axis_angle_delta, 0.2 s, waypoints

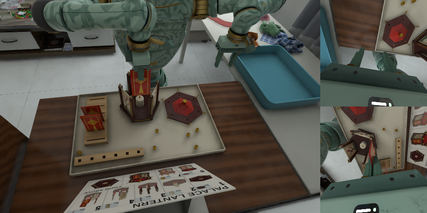R 509 -111 289, 0 1 -100, 100 -1 0, 2. L 438 255 249, 0 1 -100, -9 -100 -1, 52. Base. Camera 954 -164 721, -57 17 -80, 20 98 7

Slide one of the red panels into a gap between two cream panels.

right position: 0.0 0.0 -1.0; rotation: -0.58 -0.81 -0.13 0.3; gripper: 0.0
left position: 0.0 -0.1 0.0; rotation: 0.03 -1.00 0.00 0.5
base: 0.0 0.0 0.0
